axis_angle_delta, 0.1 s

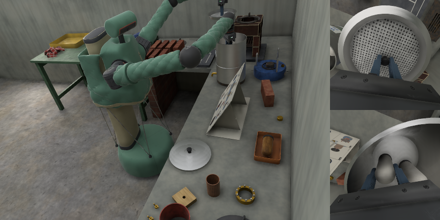R 760 176 268, 0 0 -100, -41 91 0, 47. L 686 520 413, 0 0 -100, 0 100 0, 21. Camera 884 -1464 1002, -31 75 -58, 95 27 -17

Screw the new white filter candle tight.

right position: 0.0 0.0 0.0; rotation: 0.00 0.00 -1.00 27.8; gripper: 3.7
left position: 0.0 0.0 0.1; gripper: 0.0
